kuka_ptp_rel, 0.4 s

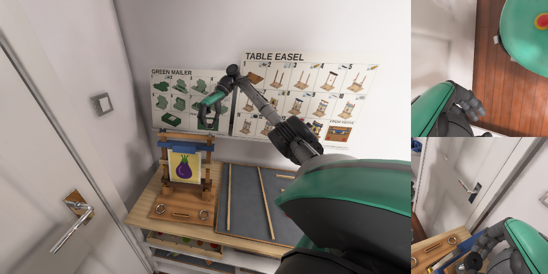R joints 70 52 -34 59 104 -110 -61, 489 -371 1193, -13 14 -98, 23 97 11, 20, tips 15 27 124, 23 63 126, 7 61 125, -10 43 56, -22 42 51. L joints -12 9 5 33 -2 -25 -4, 4 360 482, -68 16 -72, -73 -9 67, 25, tips 15 -27 124, 21 -67 126, 4 -66 125, -12 -68 122, -27 -70 109. Torso joints 370. Base. Head -36 31. Camera 83 -53 1450, 68 -50 -53, -59 -81 1

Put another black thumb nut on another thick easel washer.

R: PTP_REL {A1 -0.75, A2 0.36, A3 -0.18, A4 0.40, A5 -0.48, A6 0.02, A7 -0.27}
R: GRIP(5.2)
R: SET_thumb({thumb_x -0.1, thumb_y -5.7, thumb_z 2.2})
R: SET_index({index_x 0.3, index_y 2.3, index_z 0.5})
R: SET_middle({middle_x -0.2, middle_y 3.3, middle_z 0.8})
L: GRIP(25.2)
